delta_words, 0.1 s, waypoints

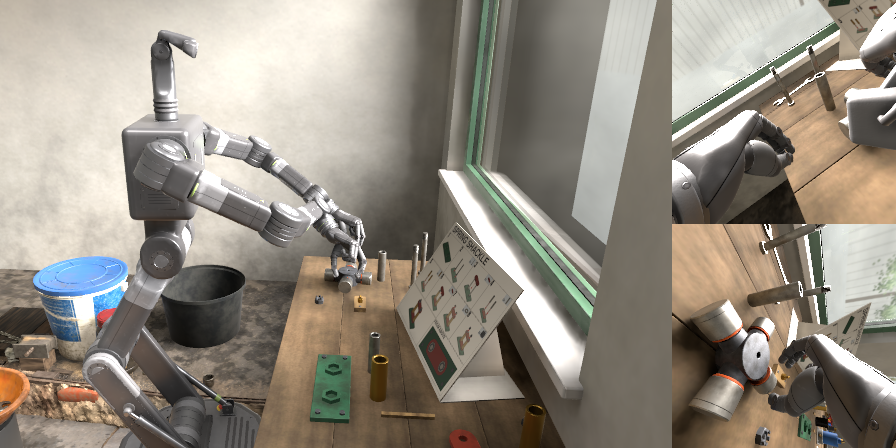R 51 679 1497, -2 81 -59, 99 -7 -13, 49, tips 15 15 124, 24 79 125, 7 79 126, -10 39 64, -22 39 59. L 83 686 1734, 25 93 -27, -93 31 22, 0, tips 15 -41 124, 23 -50 125, 6 -50 125, -10 -41 60, -21 -40 54. Base. Camera 739, 1 33 94, 100 -3 0

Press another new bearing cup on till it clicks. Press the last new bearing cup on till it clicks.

R left 2 up 22 near 10 tipaway 9 ccw 2 tipright 4 open 1t500499499i500500500m500500500r500500501l500500501 L right 0t500496499i499502499m500502499r500501500l500501500 B501500500
